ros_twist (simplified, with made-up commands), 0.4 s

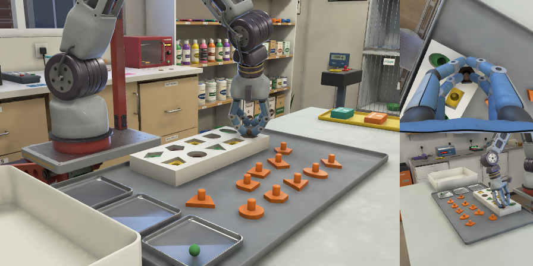R 714 233 65, -16 30 -94, 87 49 0, 0, tips 18 -8 146, 18 7 145, -18 13 147, -18 -14 147. Base. Camera 1270 -583 318, -64 72 -27, 74 67 1

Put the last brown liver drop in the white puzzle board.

twist: {linear: {x: 0.001, y: -0.001, z: -0.001}, angular: {x: 0.00, y: 0.00, z: 0.00}}
gripper: {position: 0.023}
thumb: {thumb_x: 0.000, thumb_y: -0.024, thumb_z: 0.003}
index: {index_x: 0.000, index_y: 0.023, index_z: 0.004}
middle: {middle_x: 0.000, middle_y: 0.022, middle_z: 0.002}
ring: {ring_x: 0.000, ring_y: -0.021, ring_z: 0.003}
cmd_vel: {linear: {x: 0.000, y: 0.000}, angular: {z: 0.000}}
